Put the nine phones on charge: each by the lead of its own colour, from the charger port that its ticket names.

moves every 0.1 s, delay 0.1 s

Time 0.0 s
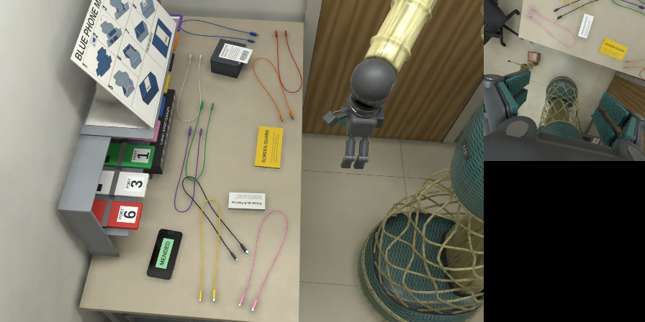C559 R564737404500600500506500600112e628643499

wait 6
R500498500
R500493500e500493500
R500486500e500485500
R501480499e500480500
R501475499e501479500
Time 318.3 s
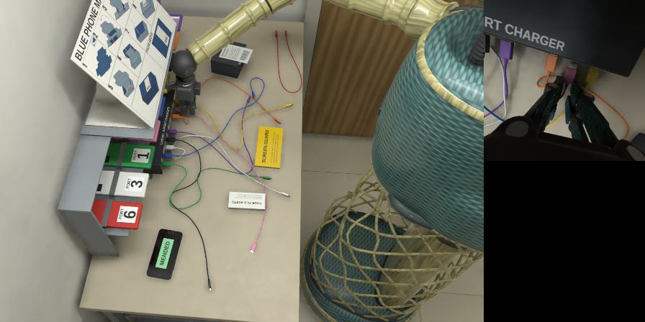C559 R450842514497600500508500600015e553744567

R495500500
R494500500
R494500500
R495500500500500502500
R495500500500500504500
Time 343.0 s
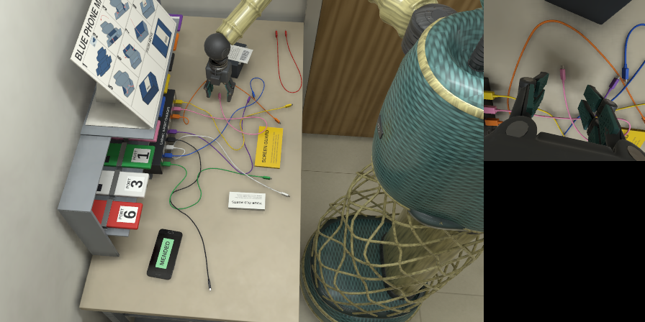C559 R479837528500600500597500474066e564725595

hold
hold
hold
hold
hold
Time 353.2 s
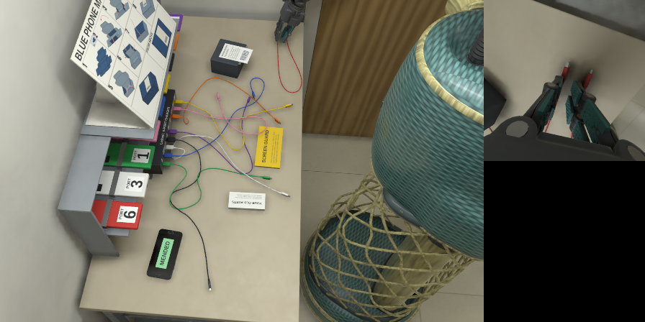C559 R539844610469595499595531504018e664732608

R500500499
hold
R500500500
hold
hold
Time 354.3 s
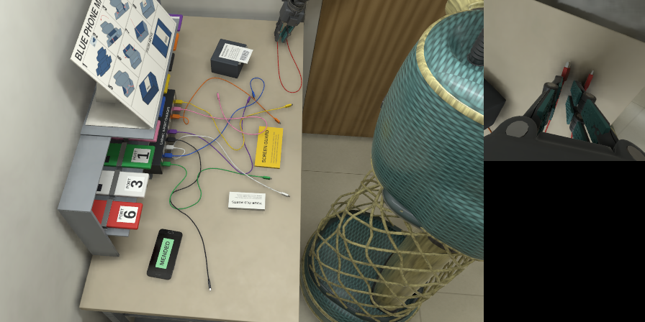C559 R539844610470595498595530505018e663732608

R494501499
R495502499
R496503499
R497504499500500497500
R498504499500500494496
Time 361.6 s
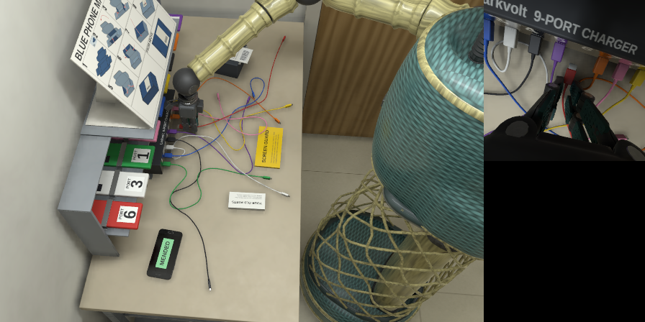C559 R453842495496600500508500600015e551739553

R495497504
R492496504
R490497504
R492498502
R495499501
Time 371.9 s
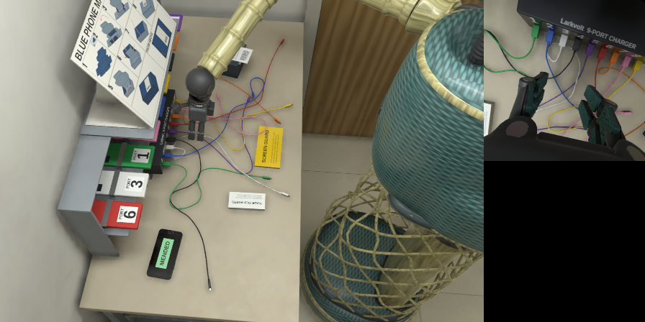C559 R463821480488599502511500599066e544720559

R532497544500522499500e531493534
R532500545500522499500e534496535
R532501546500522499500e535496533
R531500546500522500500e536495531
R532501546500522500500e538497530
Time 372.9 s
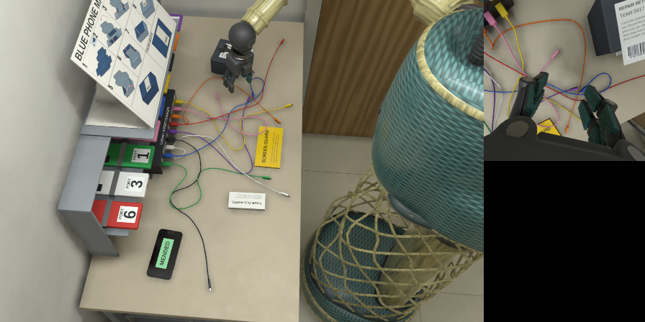C559 R497820530493599508582501558066e584715594

R529499548501522499500e543499520
R529500548501522499500e542501517
R528501548500522500500e542500515
R528500549500522500500e544501514
R528499549500522500500e544502512
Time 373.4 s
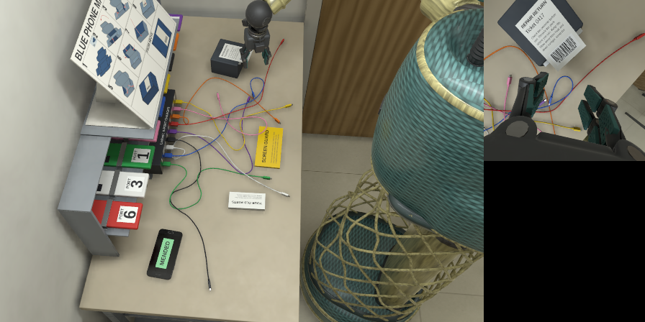C559 R513820556497599510598501519066e608715604

R529500549500522499500e542503510
R528499550500522499500e541501508
R528500550500522500500e539502506
R528503548501522500500e538504505
R524509544501520500500e529505503
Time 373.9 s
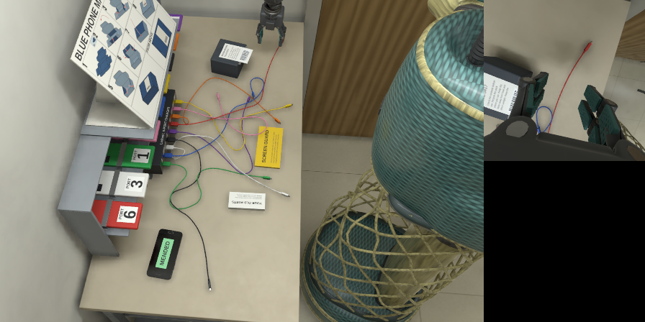C559 R528820584502600510597500477066e632716610

R520520536500517499500e520509502
R514527526500513499500
R508531516501508500500
R504528508501504500500
R501520503501502500500
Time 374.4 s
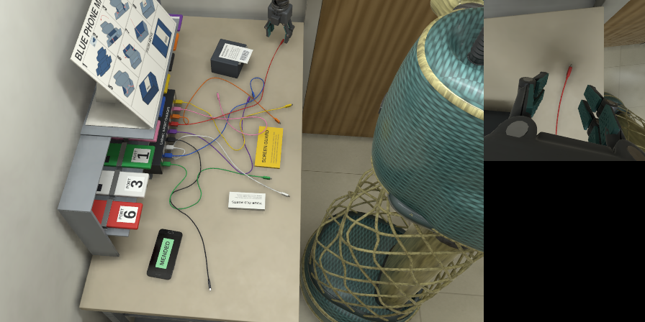C559 R537833600505599509588500453066e640720611

R500511499
R500505499
hold
hold
R500499499
hold
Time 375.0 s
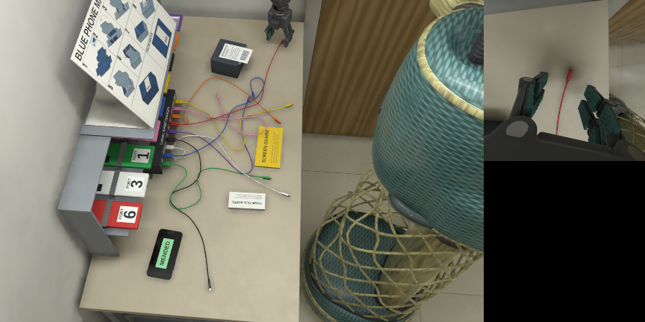C559 R537838600505599509588500453066e638722610

hold
hold
hold
R500499499
hold
R499499499
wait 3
R501501499500500500460
R501503499500501500460
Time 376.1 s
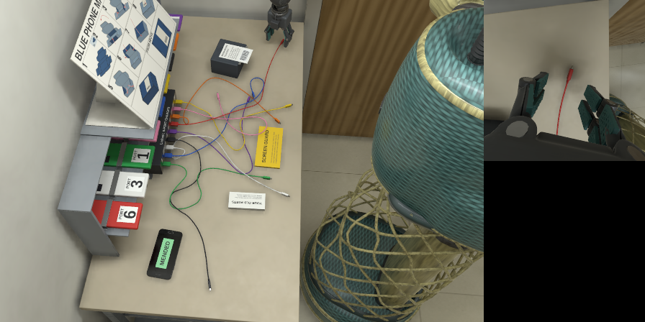C559 R537838600505599509588500453066e638722610

R501504499500501500460
R500504499500500500474
R500504499500500500500
R501504498500501500500
R501505498e501505500
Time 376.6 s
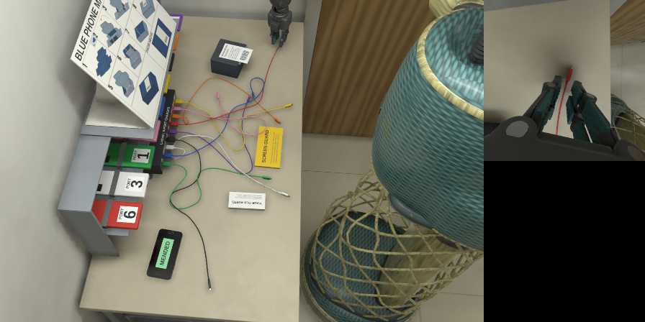C559 R537840600505599509588500452020e638723610

R500505499
R500504500
R500504499
R501505498500501500500
R501505499
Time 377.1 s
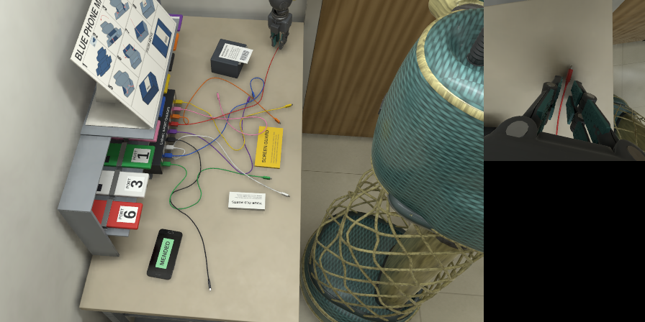C559 R537843599505599509587500451020e637724610

R500504499
R500504499
R500504499
R500503499
R499502499
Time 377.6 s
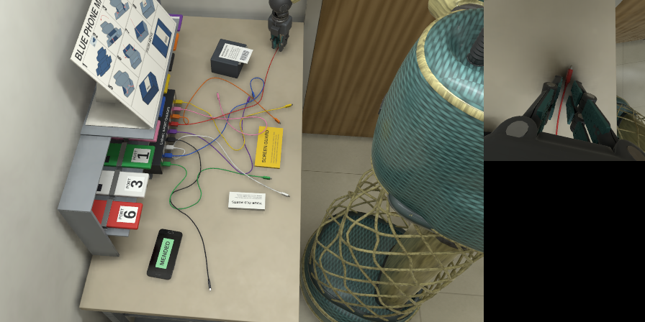C559 R538845599505599509587500450020e636725610

hold
R500501500
R500500499
hold
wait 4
R499499500500499500490
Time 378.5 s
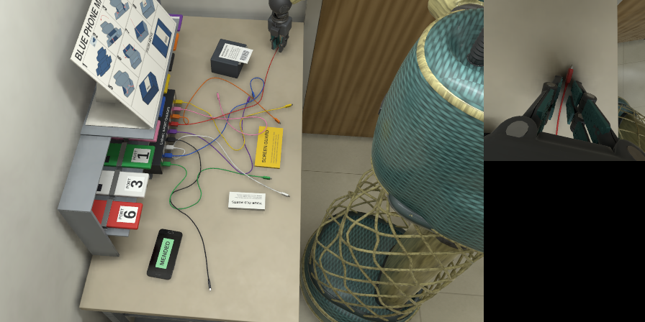C559 R537846599505599509587500450020e636725610

R499499500500499500490
R500499500500500500480
hold
hold
hold
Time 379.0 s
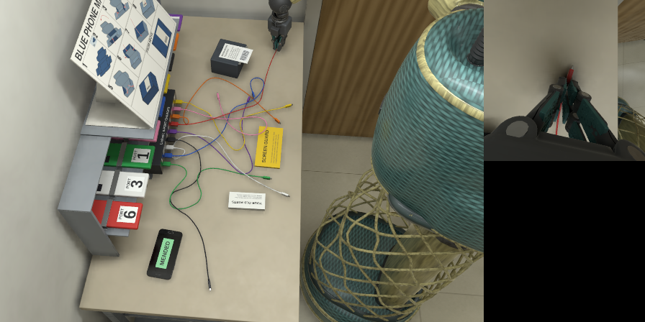C559 R537846599505599509587500451006e636725610

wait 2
R499496499
R499491499
R499483495
R498475490
R496467483
R493462476e501489500
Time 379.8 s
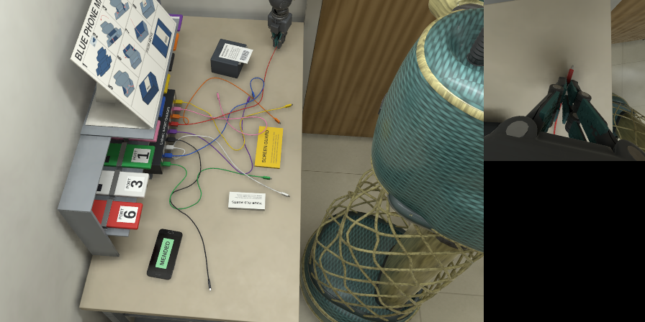C559 R537839597505599509587500451006e637722610

R491460470e499488500
R490460465e493485499
R489462461500497500500e488486498
R488466458500494499500e485488498
R486473453500489499500e477489497
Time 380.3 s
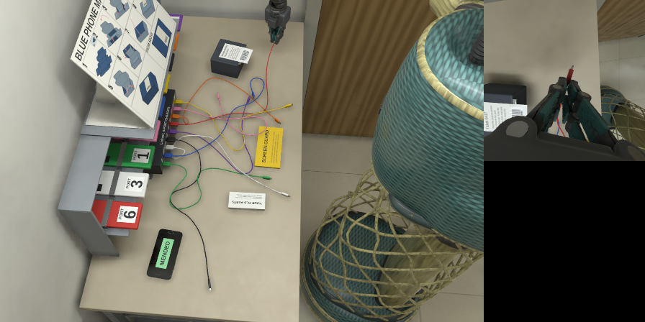C559 R532818581504599509588501452006e636715610

R486483449500483500500e471491495
R484491445500477500500e466494494
R484496443499474500500
R484499442499473500500
R484499443500472500500e456496487
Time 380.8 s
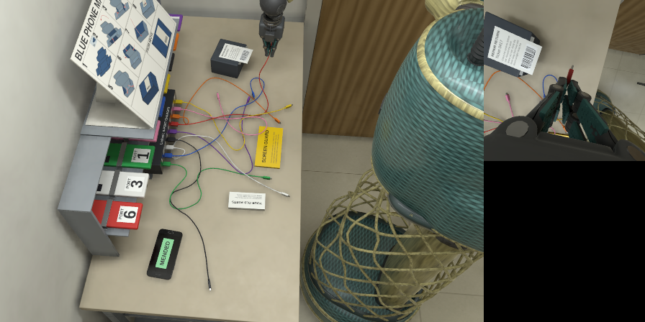C559 R524809553501599511599500485006e619710607

R484499443500472500500e458499487
R484499444499472500500e457499484
R484499446499472500500e457497482
R484498446500473500500e456498480
R483498446500473500500e456498478
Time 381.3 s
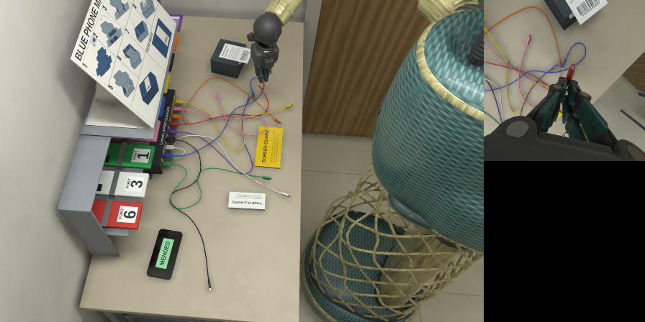C559 R516809522496599510593500538006e595708599

R482499447499472500500e457498475
R482499448499472500500e459499474
R483498448499473501500e461500473
R482498448496475503500e468503477
R481500448493479504500e474509481
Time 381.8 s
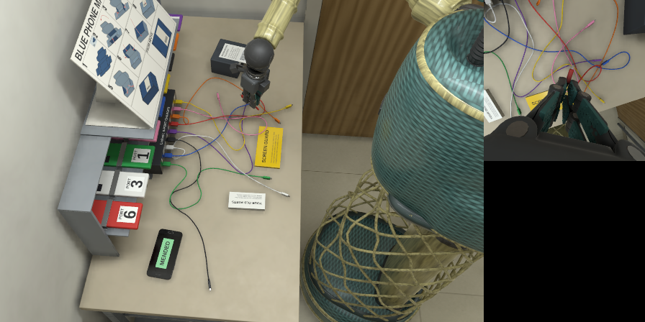C559 R506808493492599506561500579006e571707584

R480499449488484507500e484517489
R480499449482488509500e494524498
R480500450478491509500e500534503
R479499450475493510500
R479500449474495510500e503546502
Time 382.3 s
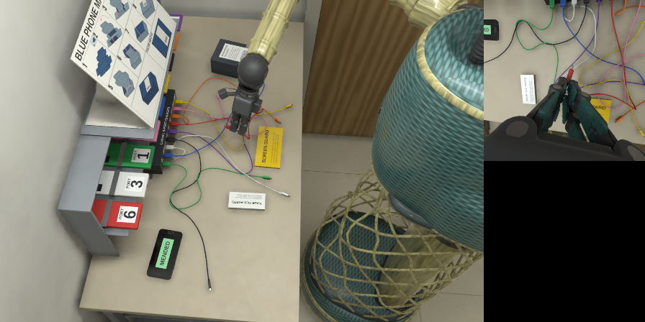C559 R496808465481596478534527590006e562717578

R478500448473495509500e501549498
R478502448473495508500e499553493
R478501448473495508500e498554489
R478502448472495507500e497557484
R478502449473495506500e498563479
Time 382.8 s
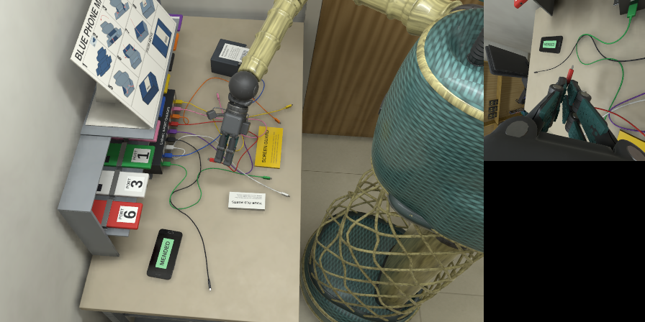C559 R484808435473571435517570569006e560743574

R479502453475496506500e497561474
R480502457477496505500e499561470
R481502459478496504500e504569464
R482503460479497503500e509575456
R481503462479497502500e510571449
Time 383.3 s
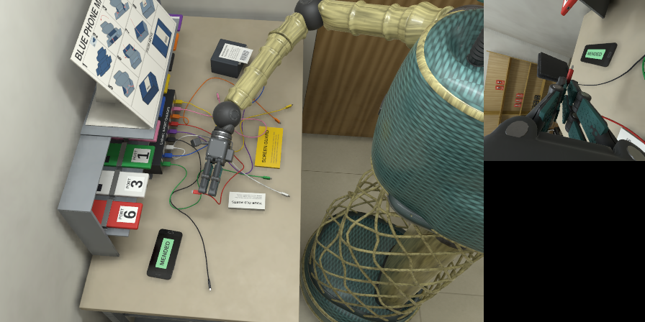C559 R473808409477533408504594533006e558776558

R477503465481497502500e507561445
R473504470483498502500
R470504481488499501500
R469504491494500500500
R473503498
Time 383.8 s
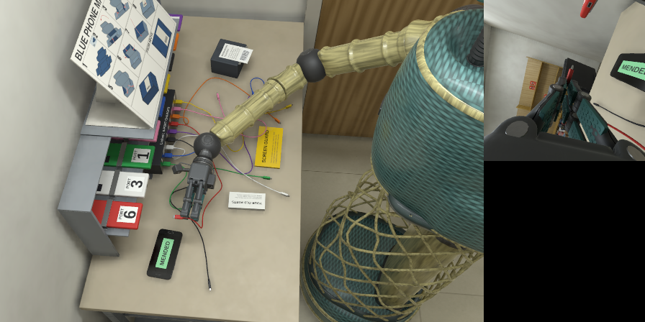C559 R460810392482502402499600502006e560805529

R479503501499501499500
R488501502
R494501502500500500500
R498500501
hold
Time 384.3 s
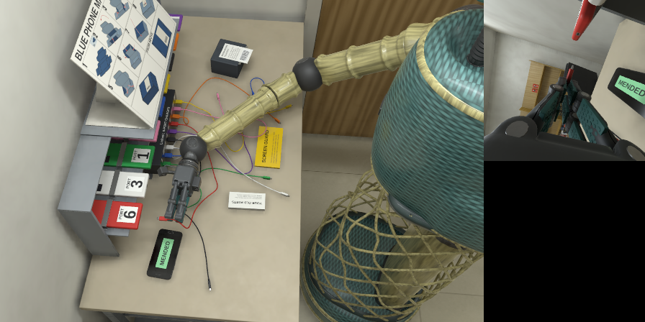C559 R450811392482500402500600500006e556805522

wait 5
R501500500
hold
hold
R500500500
hold
hold
R497499500
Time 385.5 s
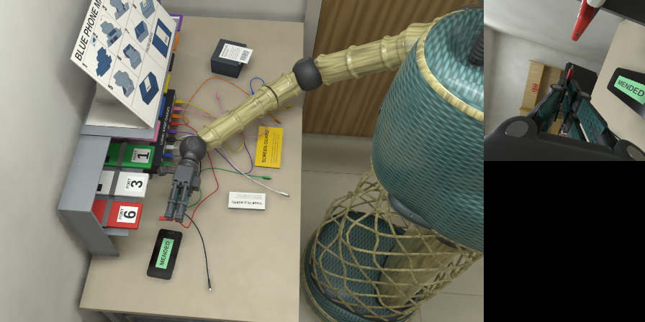C559 R450811392482500402500600500006e556805522

R493498500
R487497500
R483497500e492496488
R482497501
R484498500
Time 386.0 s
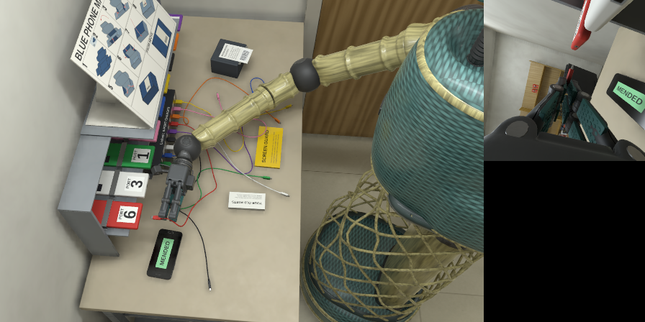C559 R445810392482500402500600500006e553803518

R488498501
R494499501
R497499500
hold
hold
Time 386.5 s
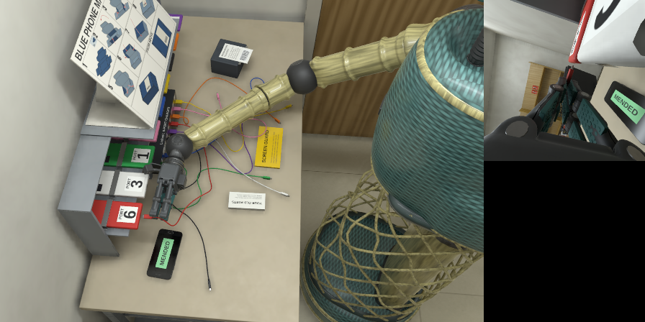C559 R440809393482500402500600500006e550801515

hold
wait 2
R498500500
R495500500
R494500500
R493500501
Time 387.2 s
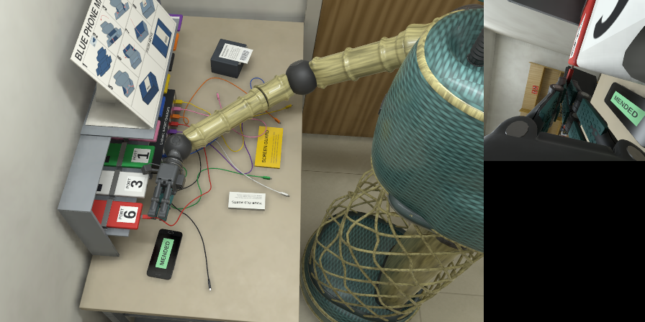C559 R438809392482500402500600500006e550801514

R493500501
hold
R493500500
hold
hold
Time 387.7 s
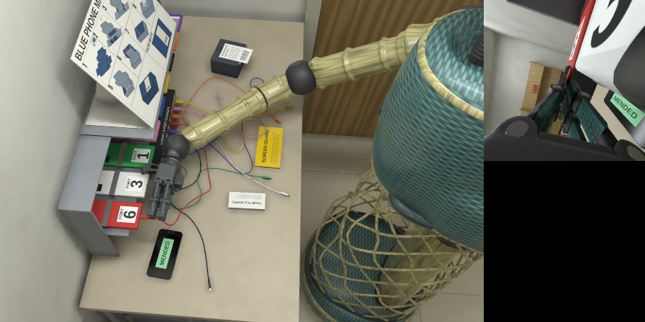C559 R438809392483500401500600500006e549800513

R494500501
R494500501
hold
R494500501
R493500501
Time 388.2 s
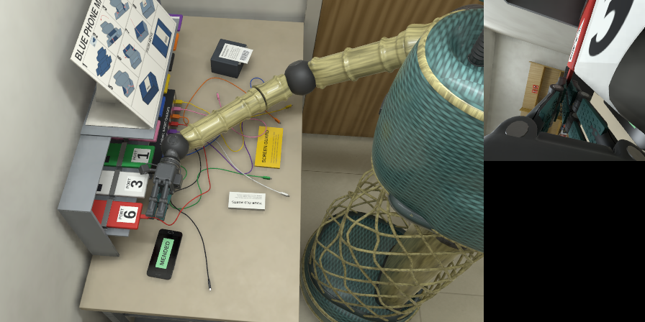C559 R437809392483500401500600500006e548800513

hold
hold
R492500500
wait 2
R500501500500501500500
R502501501500502500500
R503501501
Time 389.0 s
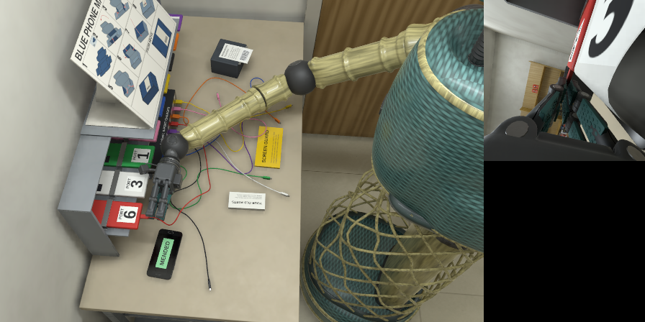C559 R437809393484500401500600500006e548799513

R503500502500501500500
hold
hold
hold
hold
hold
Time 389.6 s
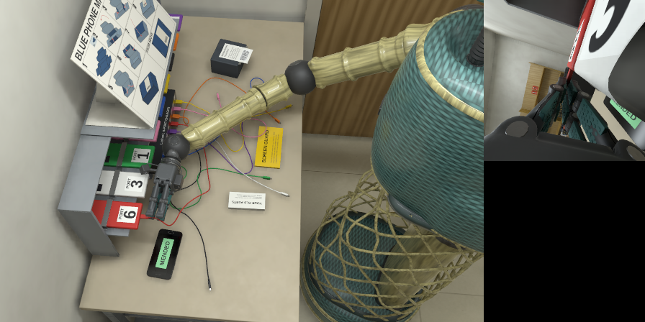C559 R437809392482500402500600500006e549800514

R501499500
hold
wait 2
R500500500
hold
hold
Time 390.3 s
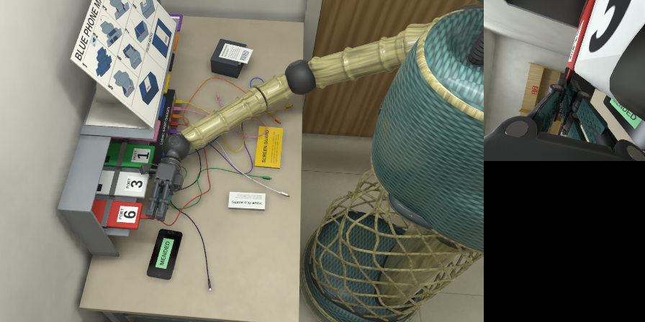C559 R437809392482500402500600500006e549800514

hold
R500500500500500500518
hold
hold
hold
R501500500
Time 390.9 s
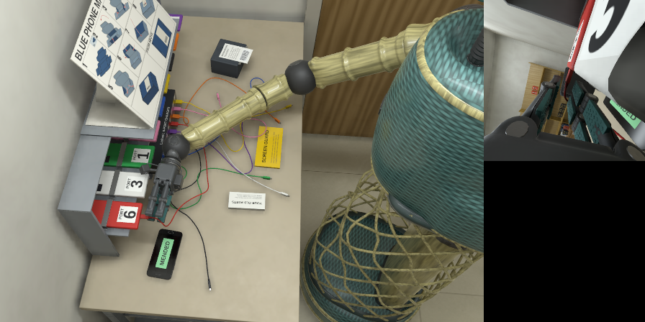C559 R437809392482500402500600500024e549800514

R502500501
R504500504
R505500508
R507500512
R513499515
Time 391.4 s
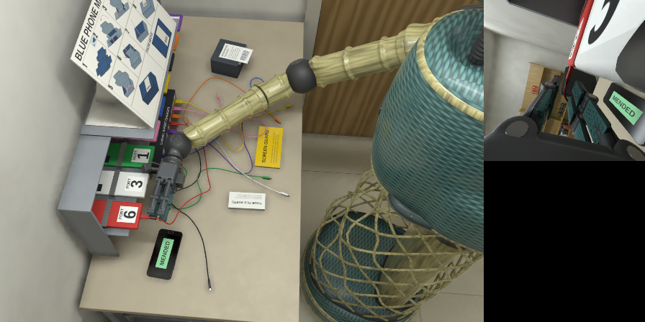C559 R439809394482500402500600500024e550800516

R521498516
R532497514e521509530
R541497509e525509532
R545496504502499500500e521502534
R544493501505498499540e513489536
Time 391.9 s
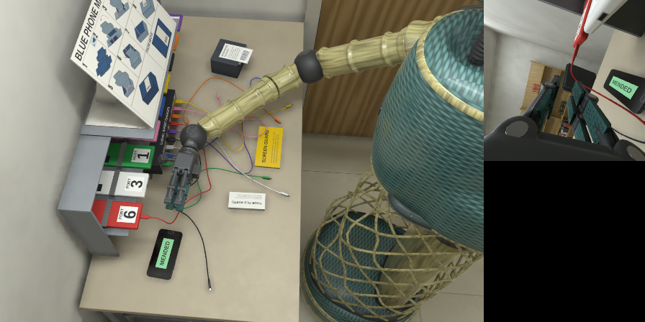C559 R453808402481500402500600500024e559803531

R538491502510497499540e498468539
R531491504516496499536e485447540
R525493506521494499500e476433534
R521495507524493499500e473427526
R518496507524494499500e472424517
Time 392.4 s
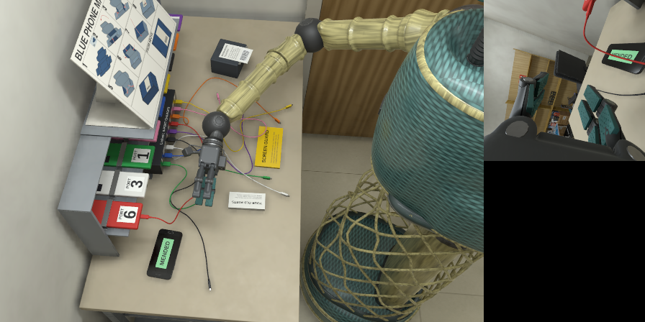C559 R472804404487523404501597523066e557783551

R516496506523495499500e472423509
R516496506522495500500
R517497506523494500500
R517497507524494500500
R519497506525494501500e478420479
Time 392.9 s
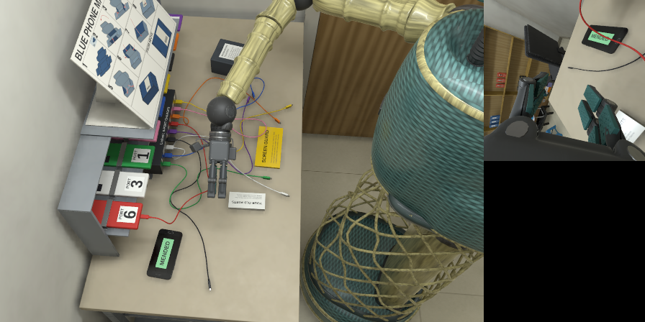C559 R482803407495560420497580560066e543742555

R521497506526494502500e481423472
R521498506528494503500e482423462
R522498506528494503500e484427454
R523498506528493504500e487433448
R522498506528493505500e490440445
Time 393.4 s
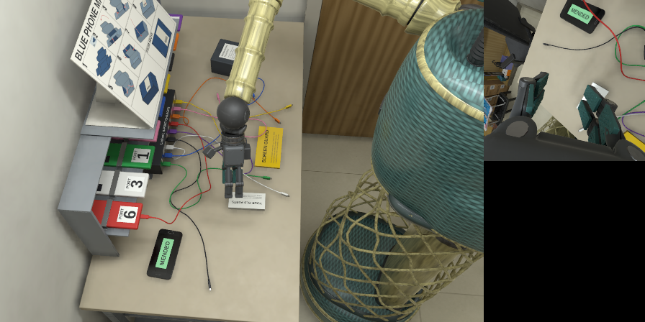C559 R493802411498590457487542590066e534701539

R521499507524490505500
R520499508520486505500
R519499510513479504500
R517499511508474502500e502492498
R515500513504470501500e503501511
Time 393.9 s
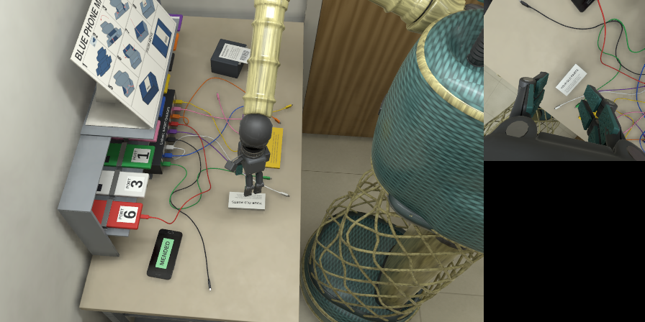C559 R504801416493600493462503592066e531677518

R514501513501468501500e505504518
R513501512500467500500e506505521
R512500510500467500500e505507520
R511499510500467500500e505507519
R511500510500466500500e505507517
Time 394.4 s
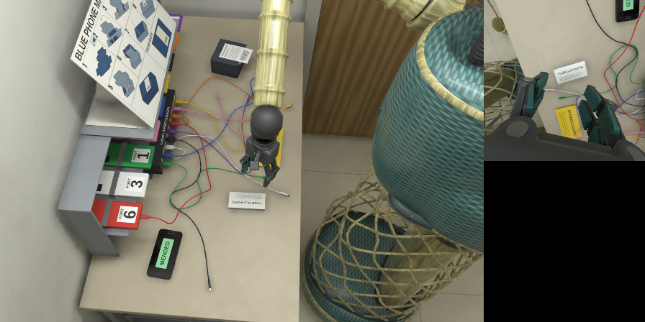C559 R512801423495600493416500554066e534679527

R510500509500466500500e504508514
R510500508500467499500e504508514
R510500506500467499500e503508512
R510500505500467500500e503507512
R510500505500467500500e502507509
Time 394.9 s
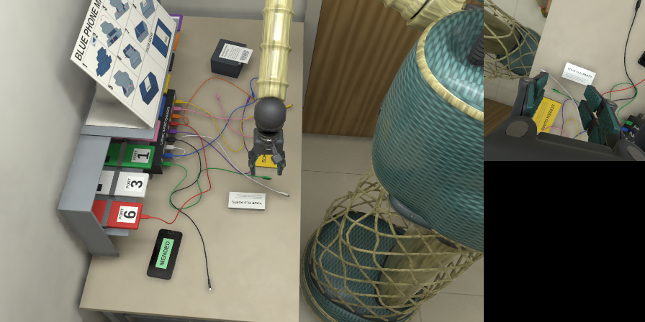C559 R518801428501600491400500493066e536683535

R511501505500467500500e501507507
R511501503500467499500e500508506
R511500502500467499500e500507504
R511502502500468500500e499507501
R511505501500469500500e498506501
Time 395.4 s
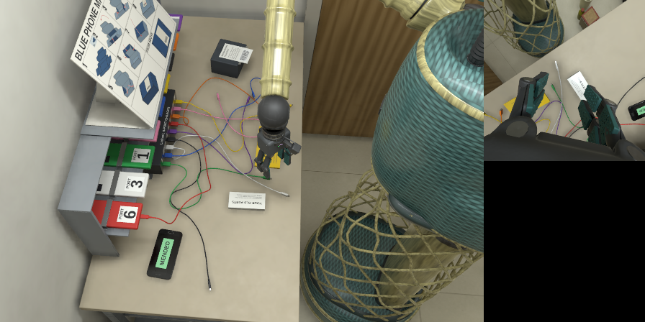C559 R524802430507600493423500436066e537687539

R510515500500474499500e494512496
R507526500500481499500e492518495
R504540500500489500500e490526494
R502551500500495500500e488533490
R501552500e489534491
